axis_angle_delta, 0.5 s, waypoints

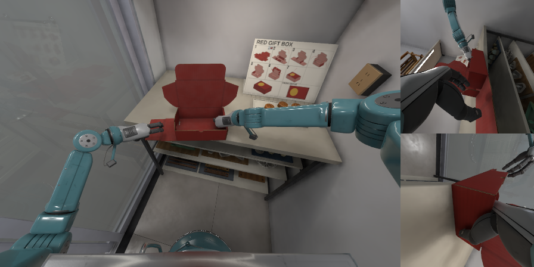R 647 -114 829, 79 -12 -60, -1 98 -22, 4, tips 16 38 123, 23 58 124, 5 56 124. L 536 201 862, 63 -22 -74, -17 90 -41, 60, tips 15 -9 124, 22 -84 125, 4 -85 125. Base. Head 0 50. Camera 165 1 1304, 64 0 -77, 0 -100 0

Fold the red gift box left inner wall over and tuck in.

right position: 0.0 -0.2 -0.8; rotation: -0.19 0.16 -0.97 0.8; gripper: 0.0; thumb: 0.2 2.8 -1.3; index: -0.3 -1.7 -0.8; middle: 0.0 -0.6 -0.4
left position: -3.4 6.3 -7.7; rotation: -0.90 -0.36 0.22 34.2; gripper: 6.0; thumb: 0.0 0.0 0.0; index: 0.0 0.0 0.1; middle: 0.1 0.0 0.0
base: 0.0 0.0 0.0
